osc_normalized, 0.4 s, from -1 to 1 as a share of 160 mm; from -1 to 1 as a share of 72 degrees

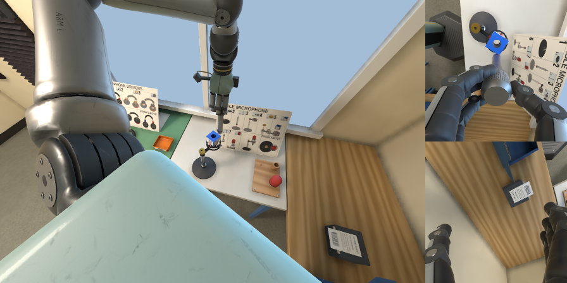R 407 -535 473, 0 0 -100, 0 100 0, 126, tips 0 -75 145, 23 74 147, 0 74 147, -23 74 147. L 466 284 439, 0 -1 -100, 92 38 -1, 34, tips 0 27 145, 23 -8 147, 0 -25 147, -23 -12 146. Base. Head 38 55. Camera 111 44 818, 45 36 -82, 62 -78 0

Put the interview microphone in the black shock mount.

[0.003, 0.003, 0.000, 0.000, 0.000, 0.000, -1.00, 0.000, 0.000, 0.000, 0.000, 0.000, 0.000, 0.000, 0.000, 0.000, 0.000, 0.000, 0.000, -0.062, 0.136, -0.064, 0.000, 0.000, 0.000, 0.69, 0.000, 0.000, 0.000, 0.000, 0.000, 0.000, 0.000, 0.000, 0.000, 0.000, 0.000, 0.000, 0.000, 0.000, 0.000, 0.000, 0.000]
